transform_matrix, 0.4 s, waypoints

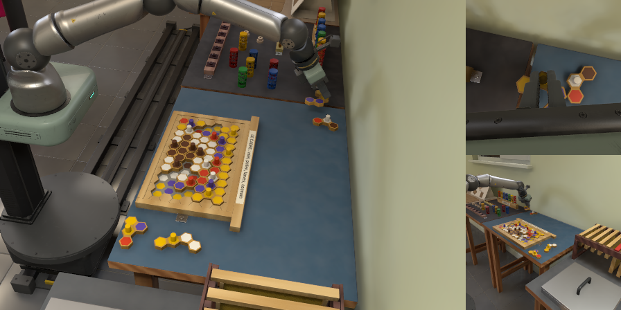R 852 118 71, 53 17 -83, 30 -95 0, 10. Base. Camera 700 -995 779, -7 74 -67, 99 14 6
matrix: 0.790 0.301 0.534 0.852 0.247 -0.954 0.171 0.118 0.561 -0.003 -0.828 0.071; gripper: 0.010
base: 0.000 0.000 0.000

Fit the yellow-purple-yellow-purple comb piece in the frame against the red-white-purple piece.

matrix: 0.824 -0.095 0.558 0.766 -0.076 -0.995 -0.057 0.006 0.561 0.005 -0.828 0.077; gripper: 0.000
